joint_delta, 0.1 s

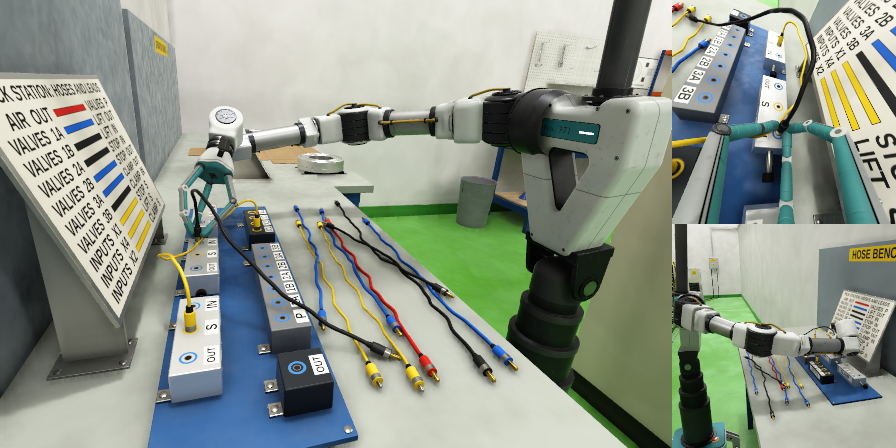R joints 85 51 -88 61 -42 63 -166, 736 -200 70, 24 75 -62, 94 -34 -5, 7, tips 0 -14 199, 6 6 197, -2 6 196. Torso joints 274. Base. Camera 682 523 354, -29 -89 -35, -96 29 6

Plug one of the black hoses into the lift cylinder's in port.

R509497491494486506508521t500528489i474482486m522482486 B500500500
